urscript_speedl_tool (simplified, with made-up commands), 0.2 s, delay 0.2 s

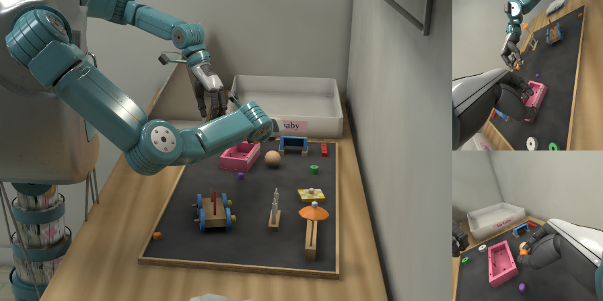R 85 673 1783, -35 65 68, 89 0 46, 6, tips 16 31 124, 16 60 126, 7 44 65. L -38 658 1921, 0 100 0, -67 0 74, 27, tips 15 -26 125, 24 -67 125, 6 -68 126. Base. Camera 791, 0 37 93, 100 -1 0

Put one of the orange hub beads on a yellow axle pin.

right: speedl(in_tool([0.000, 0.000, 0.000, 0.00, 0.00, 0.00]), a=5)
right: rq_move(255)
right: set_thumb([-0.005, 0.000, 0.000])
right: set_index([0.000, 0.000, 0.000])
right: set_middle([0.000, 0.000, 0.006])
left: speedl(in_tool([0.000, 0.000, 0.000, 0.00, 0.00, 0.00]), a=5)
left: rq_move(183)
left: set_thumb([0.000, 0.000, 0.000])
left: set_index([0.000, 0.000, 0.000])
left: set_middle([0.000, 0.000, 0.000])
set_base([0.000, 0.000, 0.00])
